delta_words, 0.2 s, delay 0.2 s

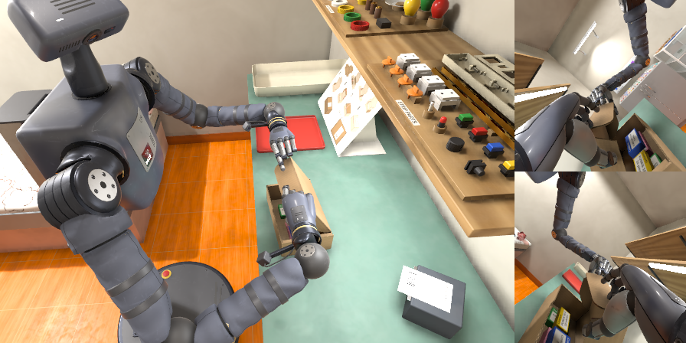R 66 649 566, 7 69 72, -21 -70 69, 55, tips 15 -1 125, 15 95 125, 6 44 75, -10 41 66, -21 39 60. L 51 647 718, 20 68 -70, 8 70 71, 54, tips 14 0 124, 15 -95 125, 6 -45 76, -10 -40 66, -21 -39 59. Base. Camera 1664, -3 68 74, 100 4 0

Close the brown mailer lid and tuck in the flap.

R left 14 down 21 tipnear 1 ccw 2 tipright 10 close 2t500502500i500499500m500500500r500500501l500500500 L left 15 down 23 near 3 tipaway 3 cw 2 tipright 9 open 1t501501501i500500500m500500502r500499501l500500500 B500500500
